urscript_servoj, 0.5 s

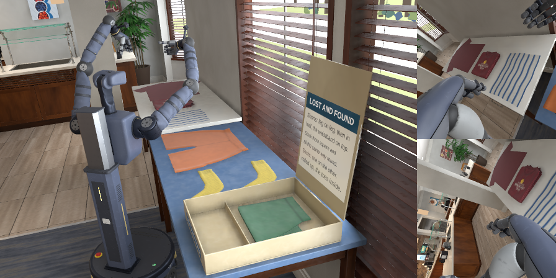R joints 124 33 -76 51 -42 65 -99, 594 -103 636, -13 99 6, 90 15 -41, 96, tips 15 -12 123, 21 106 124, 4 106 125, -13 107 122, -28 104 102. L joints 158 3 -116 30 126 -105 25, 473 98 621, 0 0 -100, -100 0 0, 96, tips 15 12 123, 21 -106 124, 4 -106 125, -13 -107 122, -28 -104 102. Torso joints 574. Base. Camera -1559 -1174 938, 87 33 -38, 32 -94 -9
servoj([2.1679, 0.5681, -1.3251, 0.8971, -0.7369, 1.1333, -1.7215]) # right
rq_move(0) # right
set_thumb([0.015, -0.012, 0.123]) # right
set_index([0.021, 0.106, 0.124]) # right
set_middle([0.004, 0.106, 0.125]) # right
set_ring([-0.013, 0.107, 0.122]) # right
set_little([-0.028, 0.104, 0.102]) # right
servoj([2.7501, 0.0471, -2.0263, 0.5189, 2.1929, -1.8380, 0.4321]) # left
rq_move(0) # left
set_thumb([0.015, 0.012, 0.123]) # left
set_index([0.021, -0.106, 0.124]) # left
set_middle([0.004, -0.106, 0.125]) # left
set_ring([-0.013, -0.107, 0.122]) # left
set_little([-0.028, -0.104, 0.102]) # left
set_torso([0.574])
set_base([0.000, 0.000, 0.0000])

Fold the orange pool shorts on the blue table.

servoj([2.0515, 0.6967, -1.3796, 1.0553, -0.1475, 0.6968, -1.0771]) # right
servoj([2.7497, 0.0456, -2.0263, 0.5158, 2.1928, -1.8391, 0.4308]) # left
set_base([0.000, 0.000, 0.0002])
